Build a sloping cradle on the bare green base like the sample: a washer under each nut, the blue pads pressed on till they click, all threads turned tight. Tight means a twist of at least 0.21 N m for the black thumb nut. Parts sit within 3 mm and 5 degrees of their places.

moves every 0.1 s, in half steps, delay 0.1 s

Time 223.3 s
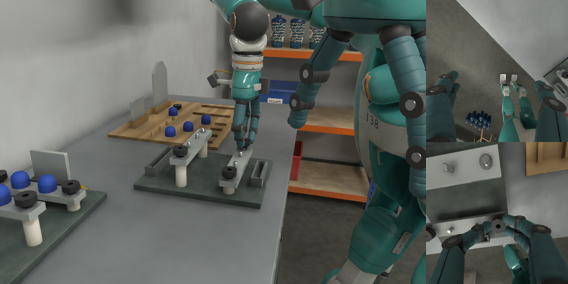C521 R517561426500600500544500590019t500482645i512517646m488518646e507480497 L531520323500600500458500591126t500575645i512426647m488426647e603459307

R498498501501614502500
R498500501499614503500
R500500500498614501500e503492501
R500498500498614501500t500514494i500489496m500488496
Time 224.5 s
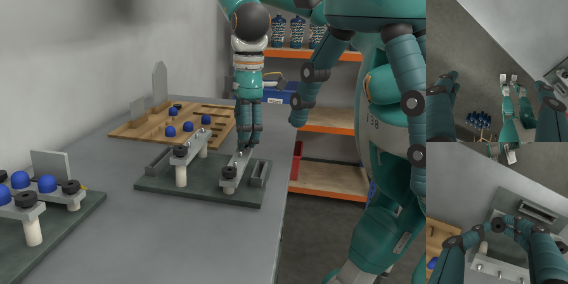C521 R518561427500600500510500400018t500482645i512517646m488518646e508476497 L531520323500600500458500591126t500575645i512426647m488426647e603459307

R499500498501614502500
R499500498501614502500
R497500499498614501500e503492496
R497500499498614501500
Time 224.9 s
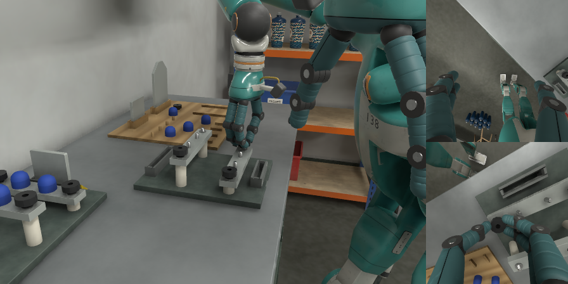C521 R518561427500600500430500428018t500482645i512516646m488517646e508476496 L531520323500600500458500591126t500575645i512426647m488426647e603459307

R499500498501614502500
R499500498500616500500e502490495
R497500499500614500500t500517492i500489495m500487495
R497500499500612500500t500515494i500490496m500489496
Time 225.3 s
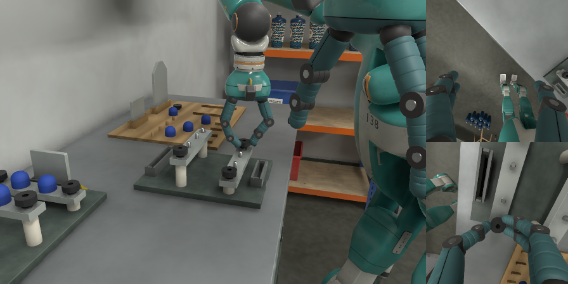C521 R518561426500600500400500507018t500482645i512516646m488517646e508473495 L531520323500600500458500591126t500575645i512426647m488426647e603459307

R497500499501614502500t500517493i500489496m500488496
R499500498501602502500t500516494i500490497m500489496e501490497
R500500500500576500500t500517493i500489496m500488496
R500500500500548500500t500514495i500491497m500490497
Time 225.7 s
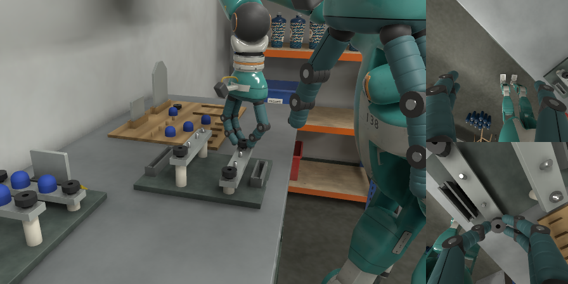C521 R518561426500600500434499575018t500482645i512517646m488518646e508472494 L531520323500600500458500591126t500575645i512426647m488426647e603459307

R500500500500522500500
Rm500489496
hold
hold
R500500500500494500500t500507497i500495498m500494498
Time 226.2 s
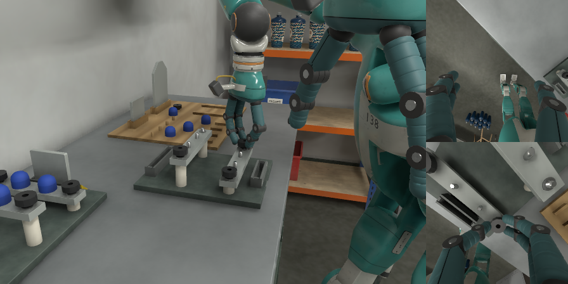C521 R518561426500600500447500585018t500482645i512517646m488518647e508472494 L531520323500600500458500591126t500575645i512426647m488426647e603459307

R500500500500486500500t500501500i500499500m500500501
R500500500500472500500t500498500i500501500m500502500
R500500500500456500500t500497500i500503500m500503500
R501500502500436500500t500496500i500504500m500504500e501498502
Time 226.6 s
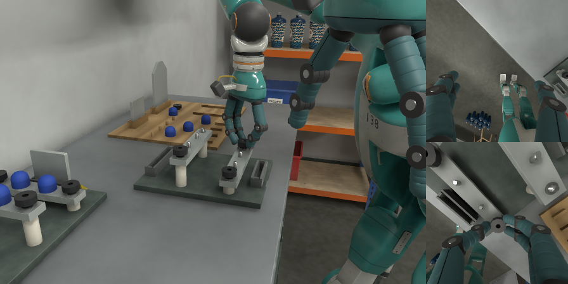C521 R518561426500600500438500578021t500481645i512518646m488519647e508472494 L531520323500600500458500591126t500575645i512426647m488426647e603459307

R501500502500416500500
R501500502500400500500m500502500
R501500502500388500500t500498500
R501500502502384499500i500501500e499502503
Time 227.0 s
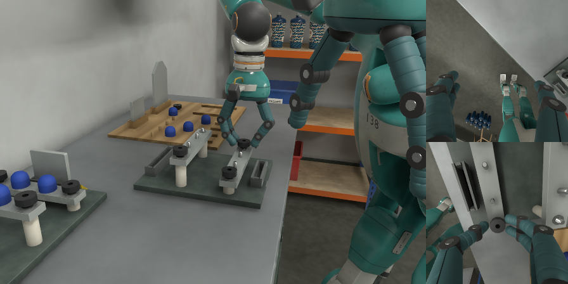C521 R518561426499600500404499528028t500477645i512522646m488523647e508473495 L531520323500600500458500591126t500575645i512426647m488426647e603459307

R499500503502382499500i500501500
R498500501499382498500
R498500501499384498500i500501500e500506504
R498500501500382500500
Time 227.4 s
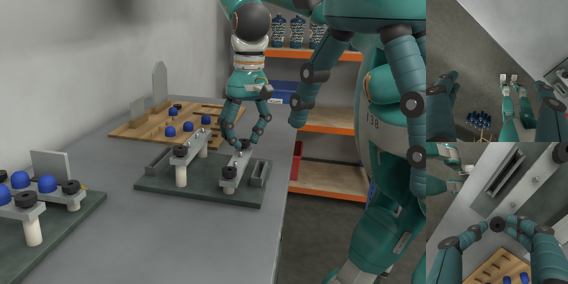C521 R518561427500600500417500444030t500476645i512523647m488523647e508475496 L531520323500600500458500591126t500575645i512426647m488426647e603459307

R498500501502382499500
R498500501502382499500e498504501
R498500501500382500500
R498500501500382500500
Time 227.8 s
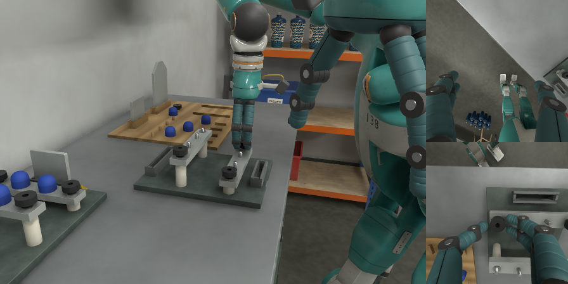C521 R517561427500600500493500400031t500476645i512523647m488523647e508476496 L531520323500600500458500591126t500575645i512426647m488426647e603459306

R497500499500384500500e500502500
R497500499502382499500
R499500498500382500500
R499502498500382500500e498508501
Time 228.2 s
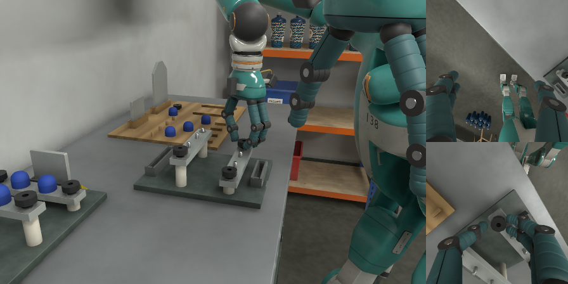C521 R517561427499600500573501432031t500476645i512523647m488523647e508477497 L531520323500600500458500591126t500575645i512426647m488426647e603459307

R499500498502384499500
R501498497502382499500e498502496
R501500497500382500500
R501500497500384500500e499504498
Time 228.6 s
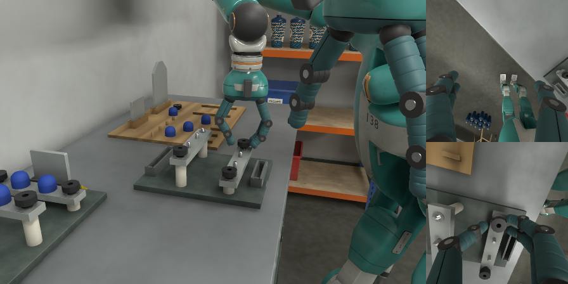C521 R517561426500600500599500515031t500476645i512523647m488523647e507478497 L531520323500600500458500591126t500575645i512426647m488426647e603459306

R502500499502384499500
R502500499502382499500e499500498
R502502499499386498500
R502500499499408498500
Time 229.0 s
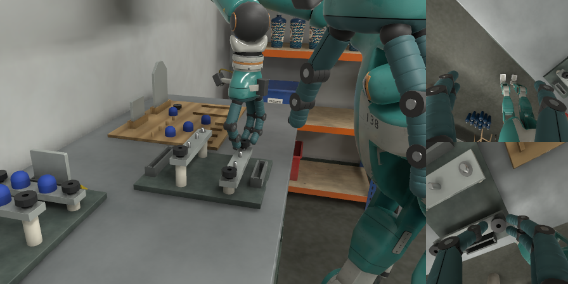C521 R517561426499600500551500586031t500476645i512523647m488523647e507479496 L531520323500600500458500591126t500575645i512426647m488426647e603459307

R500500500500436500500
R500500500500466500500
hold
R500500500
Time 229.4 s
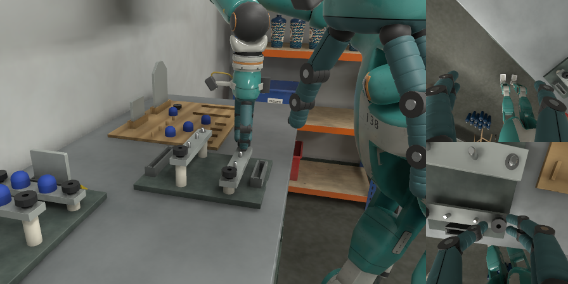C521 R517561426500600500503500600031t500476645i512523647m488523647e507480497 L531520323500600500458500591126t500575645i512426647m488426647e603459307

hold
Rt500504500i500496500m500495500
Rt500505500i500495500m500494500
Ri500495500
Rt500505500i500495500m500499499
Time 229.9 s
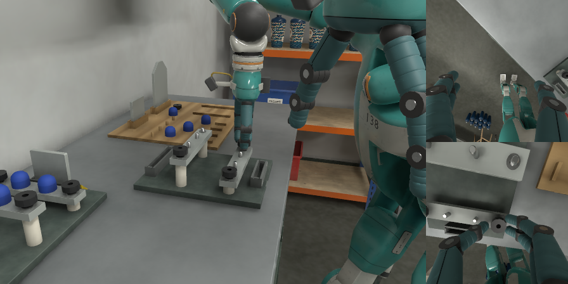C521 R517561426500600500502500600025t500478645i512521647m488520647e507480497 L531520323500600500458500591126t500575645i512426647m488426647e603459307

Rt500505500i500495500
Rt500505498i500496499m500493498
Rt500510496i500492497m500488497
Rt500514493i500489495m500485495
R500500500500504500500t500513494
R500500500500526500500t500515494i500489496m500486495
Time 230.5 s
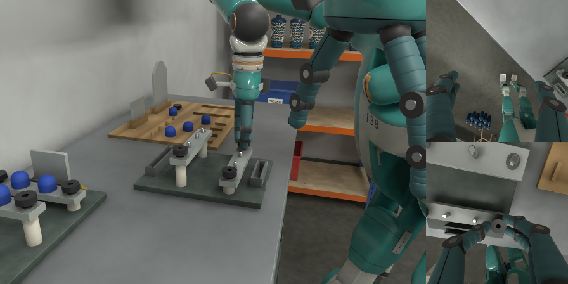C521 R517561426500600500502500600019t500482645i512517646m488518647e507481497 L531520323500600500458500591126t500575645i512426647m488426647e603459306

R499498498500554500500e501492497
R497498499501584502500i500489496m500486495
R498498501501606502500t500516494i500488496m500485495
R498498501498614501500t500518492i500487495m500483494e504492503
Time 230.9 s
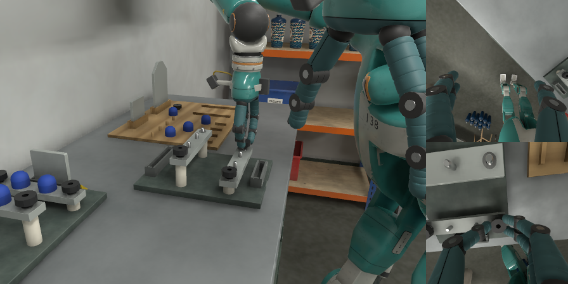C521 R517561426500600500540500591018t500482645i512517646m488518646e507480497 L531520323500600500458500591126t500575645i512426647m488426647e603459306

R498500501498614501500t500519492i500486495
R498500501500614500500t500520491i500484494m500481493
R498498501500616500500e502494499
R500498500501618502500
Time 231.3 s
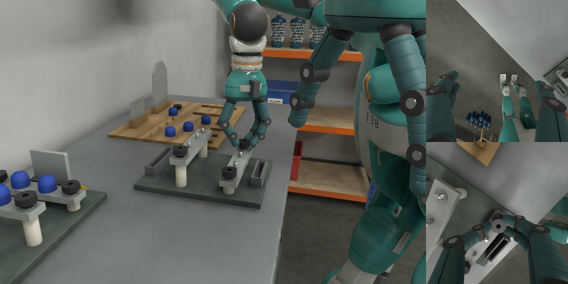C521 R517561427500600500596500529018t500483645i512517646m488518647e507479497 L531520323500600500458500591126t500575645i512426647m488426647e603459307

R500500500499616503500
R500498500498616501500e503492501
R500498500498614501500
R499500498501614502500
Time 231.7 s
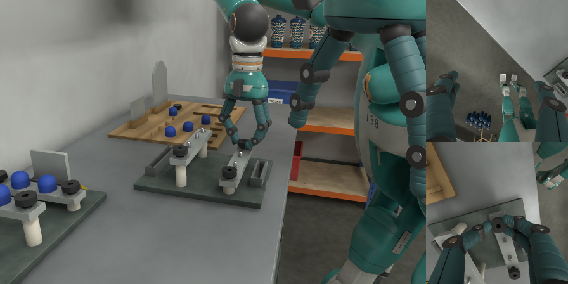C521 R517561427500600500582500443018t500483645i512517646m488518647e508478497 L531520323500600500458500591126t500575645i512426647m488426647e603459307

R499498498500616500500e502492495
R499498498500616500500
R499500498499616503500
R499500498499616503500e501494497
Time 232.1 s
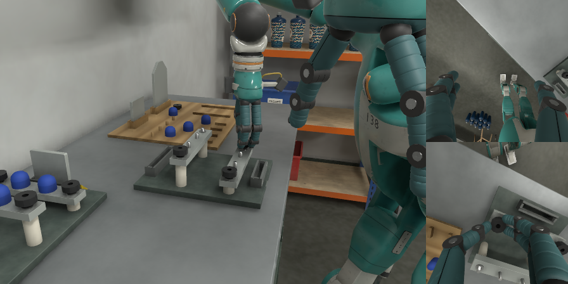C521 R518561427500600500509500400018t500483645i512517646m488518646e508476497 L531520323500600500458500591126t500575645i512426647m488426647e603459307

R499498498500616500500
R499498498500616500500e502492495
R499500498501616502500
R499500498499614503500
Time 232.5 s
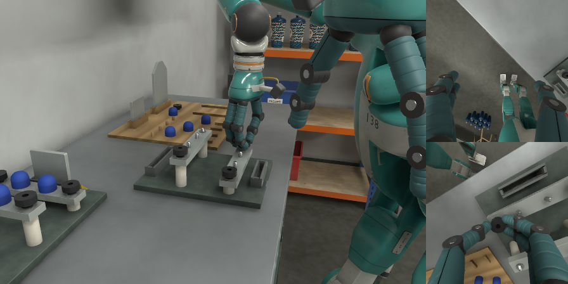C521 R518561427500600500429500430018t500482645i512516646m488517646e508475496 L531520323500600500458500591126t500575645i512426647m488426647e603459307

R497500499498614501500e503490496
R497498499500616500500
R499498498500618500500m500483494
R499500498500616500500
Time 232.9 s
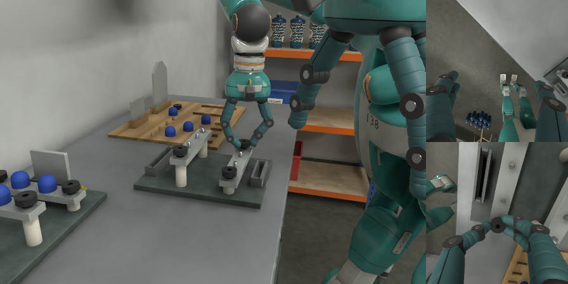C521 R518561426500600500400500509018t500482645i512516646m488517646e508474495 L531520323500600500458500591126t500575645i512426647m488426647e603459306

R497500499500612500500e503490492
R497498499501592502500
R499500498501562502500
R500500500498532501500
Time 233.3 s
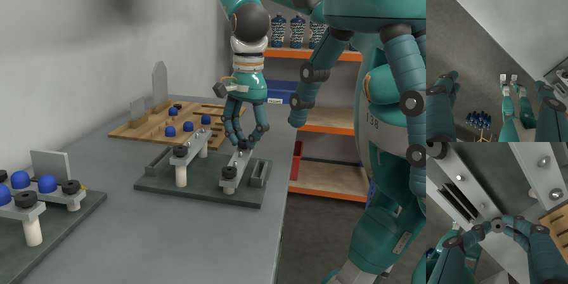C521 R518561426500600500438499578018t500482645i512516646m488518647e508472494 L531520323500600500458500591126t500575645i512426647m488426647e603459307

R500498500498512501500
R500498500500502500500
hold
hold
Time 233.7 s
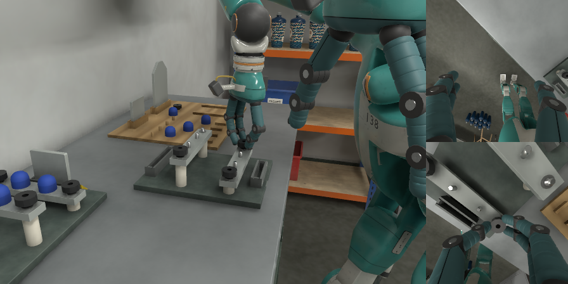C521 R518561426499600500450500587018t500482645i512516646m488518647e508472494 L531520323500600500458500591126t500575645i512426647m488426647e603459307

hold
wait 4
R500498500500494500500t500511496i500492497m500491497
R500498500500486500500t500501500i500499500m500499500
R500498500500474500500t500498500i500501500m500502500
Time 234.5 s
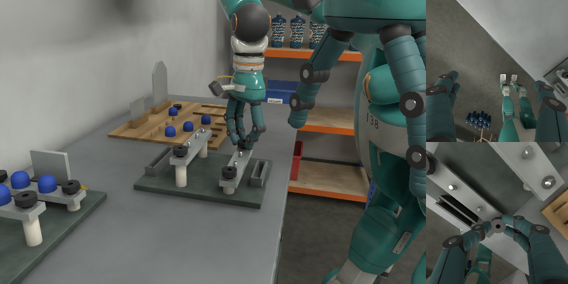C521 R518561426499600500448500585018t500482645i512517646m488518647e508472494 L531520323500600500458500591126t500575645i512426647m488426647e603459307

R500498500500458500500t500497500i500502500m500503500
R500500500500436500500t500497500i500503500m500504500
R501500502500416500500t500496500i500504500m500505500e501500502
R501500502502402499500i500504500
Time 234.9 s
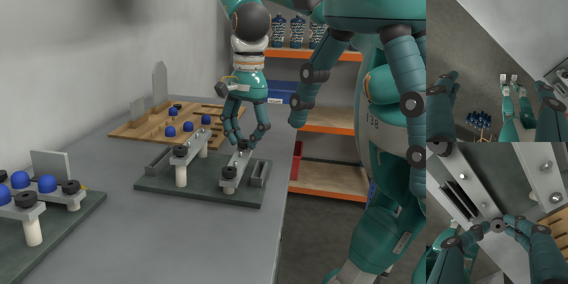C521 R518561426499600500424500565024t500479645i512519646m488521647e508473494 L531520323500600500458500591126t500575645i512426647m488426647e603459307

R501500502502396499500m500502499
R502502504501392497500i500502500m500500499
R501500502499392498500e500504504
R499500503500390500500
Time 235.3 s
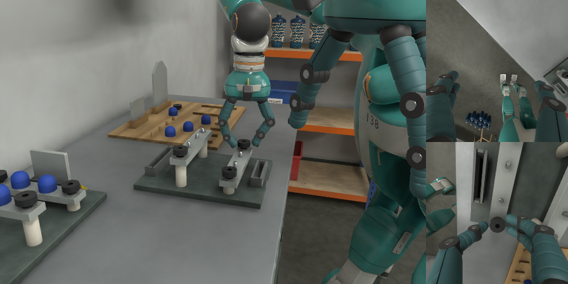C521 R518561426500600500400500493030t500476646i512523647m488524647e508474495 L531520323500600500458500591126t500575645i512426647m488426647e603459307

R498500501500392500500
R498500501500392500500e500504504
R498500501500392500500
R498500501502392499500
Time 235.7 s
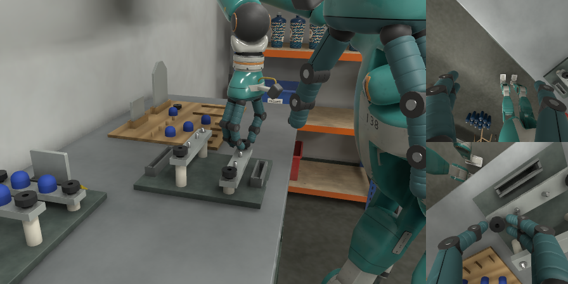C521 R518561427500600500438500421031t500476646i512523647m488524646e508475496 L531520323500600500458500591126t500575645i512426647m488426647e603459306

R498502501502390499500e498504501
R497500499500392500500
R497498499500394500500
R500498500500392500500e500502500
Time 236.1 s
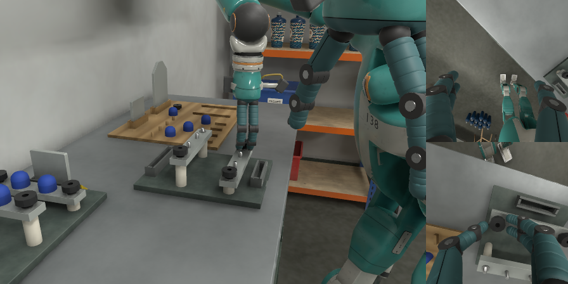C521 R517561427499600500516500401031t500476646i512523647m488524646e508477497 L531520323500600500458500591126t500575645i512426647m488426647e603459306

R500500500502390499500
R499500498502392499500
R498500496500392500500e499504498
R499500498500392500500
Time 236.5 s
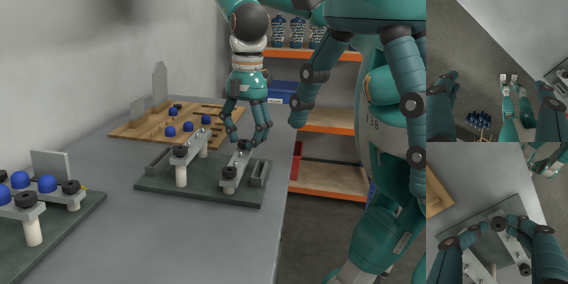C521 R517561427499600500583501445031t500476646i512523647m488524646e507478497 L531520323500600500458500591126t500575645i512426647m488426647e603459306

R500500500502390499500
R500502500501392497500e499504498
R499500498499392498500
R501500497500392500500
